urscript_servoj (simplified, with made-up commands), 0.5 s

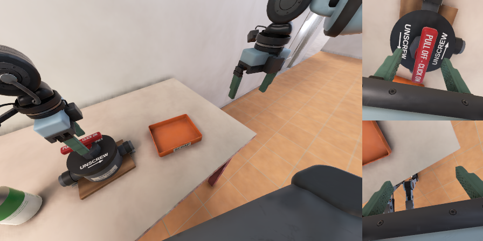R joints 2 129 39 106 123 -83 37, 469 -337 250, 0 0 -100, 0 -100 0, 110. L joints 149 40 -111 106 -70 82 -11, 496 191 168, 0 -1 -100, 95 32 -1, 68. Torso joints 341. Base. Camera 212 -25 464, 66 -22 -72, -31 -95 0
right: servoj([0.0335, 2.2515, 0.6772, 1.8464, 2.1403, -1.4571, 0.6372])
right: rq_move(0)
left: servoj([2.5982, 0.6985, -1.9389, 1.8482, -1.2303, 1.4285, -0.1900])
left: rq_move(96)
set_torso([0.341])
set_base([0.000, 0.000, 0.0000])

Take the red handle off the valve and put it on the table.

left: servoj([2.5963, 0.6977, -1.9387, 1.8468, -1.2314, 1.4281, -0.1906])
left: rq_move(254)
